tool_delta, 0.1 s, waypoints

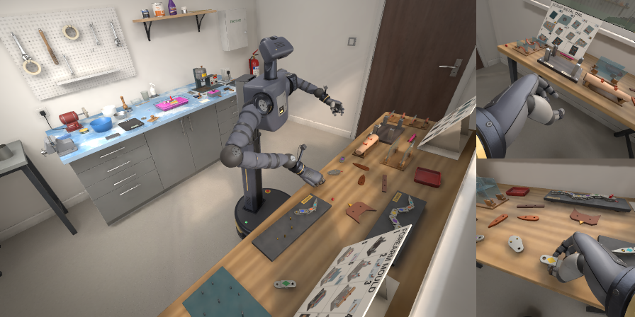R 345 804 918, 42 81 41, 70 0 -72, 8, tips 15 31 124, 15 64 125, 7 44 64, -10 41 58, -22 41 52. L 649 723 1523, -2 61 -79, -100 -1 2, 15, tips 15 -26 124, 15 -68 126, 7 -43 74, -10 -40 66, -21 -39 60. Base. Camera 824, -5 56 82, 100 9 0

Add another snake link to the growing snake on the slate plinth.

R519521444500500500492t501511497i502489497m500501499r500500499l500501499 L500500500500499500501t500500500i501500500m500500500l500500499 B500500499
